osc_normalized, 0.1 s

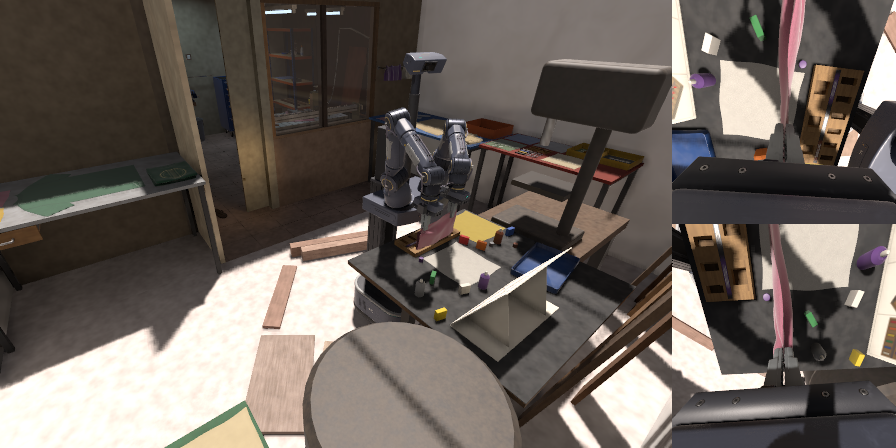R 404 -395 1041, 0 0 -100, 100 -4 0, 2. L 412 -220 1041, 0 0 -100, -100 4 0, 2. Base. Camera 1087 -1436 1759, -66 55 -51, 64 77 0

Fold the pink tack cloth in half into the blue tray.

[-0.008, -0.005, 0.000, 0.000, 0.000, 0.000, 0.98, -0.005, -0.004, 0.001, 0.000, 0.000, 0.000, 1.00, 0.069, 0.113, 0.020]
